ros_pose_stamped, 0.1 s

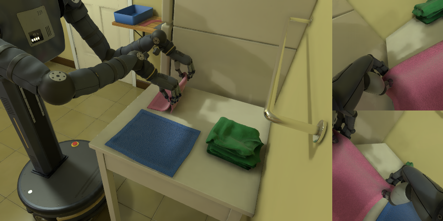R 604 119 873, 19 5 -98, 94 27 20, 3, tips 16 39 123, 22 56 126, 3 57 125, -12 51 122, -27 53 109. L 606 315 873, 20 1 -98, -98 -5 -20, 5, tips 16 -41 122, 21 -61 125, 4 -61 125, -13 -57 122, -27 -59 109. Base. Camera 833 -635 1422, -25 75 -61, 94 34 4
right_pose: {position: {x: 0.6037, y: 0.1187, z: 0.8732}, orientation: {x: 0.600, y: 0.794, z: 0.078, w: 0.061}}
right_gripper: {position: 0.0027}
right_thumb: {thumb_x: 0.0165, thumb_y: 0.0391, thumb_z: 0.1231}
right_index: {index_x: 0.0217, index_y: 0.0565, index_z: 0.1257}
right_middle: {middle_x: 0.0035, middle_y: 0.0571, middle_z: 0.1252}
right_ring: {ring_x: -0.0122, ring_y: 0.0509, ring_z: 0.1216}
right_little: {little_x: -0.0275, little_y: 0.0526, little_z: 0.1094}
left_pose: {position: {x: 0.6063, y: 0.3146, z: 0.8726}, orientation: {x: -0.720, y: 0.687, z: -0.068, w: 0.072}}
left_gripper: {position: 0.0054}
left_thumb: {thumb_x: 0.0156, thumb_y: -0.0405, thumb_z: 0.1222}
left_index: {index_x: 0.0206, index_y: -0.0610, index_z: 0.1247}
left_middle: {middle_x: 0.0044, middle_y: -0.0608, middle_z: 0.1250}
left_ring: {ring_x: -0.0125, ring_y: -0.0571, ring_z: 0.1217}
left_little: {little_x: -0.0272, little_y: -0.0587, little_z: 0.1092}
base: {forward: 0.0000, left: 0.0000, turn_left: 0.000}

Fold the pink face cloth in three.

right_pose: {position: {x: 0.5934, y: 0.1188, z: 0.8780}, orientation: {x: 0.601, y: 0.791, z: 0.094, w: 0.072}}
right_gripper: {position: 0.0000}
right_thumb: {thumb_x: 0.0164, thumb_y: 0.0507, thumb_z: 0.1190}
right_index: {index_x: 0.0206, index_y: 0.0478, index_z: 0.1224}
right_middle: {middle_x: 0.0039, middle_y: 0.0523, middle_z: 0.1231}
right_ring: {ring_x: -0.0122, ring_y: 0.0508, ring_z: 0.1216}
right_little: {little_x: -0.0276, little_y: 0.0530, little_z: 0.1094}
left_pose: {position: {x: 0.5962, y: 0.3162, z: 0.8778}, orientation: {x: -0.723, y: 0.680, z: -0.080, w: 0.085}}
left_gripper: {position: 0.0000}
left_thumb: {thumb_x: 0.0169, thumb_y: -0.0476, thumb_z: 0.1189}
left_index: {index_x: 0.0204, index_y: -0.0539, index_z: 0.1225}
left_middle: {middle_x: 0.0042, middle_y: -0.0579, middle_z: 0.1236}
left_ring: {ring_x: -0.0125, ring_y: -0.0567, ring_z: 0.1216}
left_little: {little_x: -0.0271, little_y: -0.0585, little_z: 0.1092}
